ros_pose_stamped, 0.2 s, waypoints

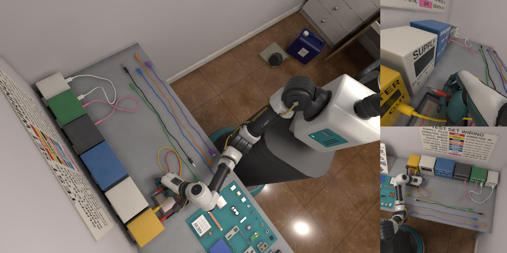R 514 -398 34, 39 -15 -91, -36 -93 0, 2, tips 19 35 106, 19 58 108, 7 45 63, -10 43 55, -22 42 50. Base. Camera 591 -435 1118, -35 0 -94, -51 84 18
pose: {position: {x: 0.5140, y: -0.3983, z: 0.0339}, orientation: {x: 0.960, y: -0.177, z: 0.211, w: 0.039}}
gripper: {position: 0.0016}
thumb: {thumb_x: 0.0185, thumb_y: 0.0350, thumb_z: 0.1056}
index: {index_x: 0.0193, index_y: 0.0584, index_z: 0.1083}
middle: {middle_x: 0.0067, middle_y: 0.0447, middle_z: 0.0626}
ring: {ring_x: -0.0100, ring_y: 0.0433, ring_z: 0.0550}
little: {little_x: -0.0221, little_y: 0.0423, little_z: 0.0504}
base: {forward: 0.0000, left: 0.0000, turn_left: 0.000}

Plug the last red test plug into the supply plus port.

pose: {position: {x: 0.5311, y: -0.4060, z: 0.0287}, orientation: {x: 0.960, y: -0.181, z: 0.212, w: 0.039}}
gripper: {position: 0.0000}
thumb: {thumb_x: 0.0205, thumb_y: 0.0450, thumb_z: 0.1016}
index: {index_x: 0.0213, index_y: 0.0464, index_z: 0.1013}
middle: {middle_x: 0.0067, middle_y: 0.0454, middle_z: 0.0619}
ring: {ring_x: -0.0103, ring_y: 0.0431, ring_z: 0.0552}
little: {little_x: -0.0217, little_y: 0.0421, little_z: 0.0508}
base: {forward: 0.0001, left: 0.0000, turn_left: 0.000}
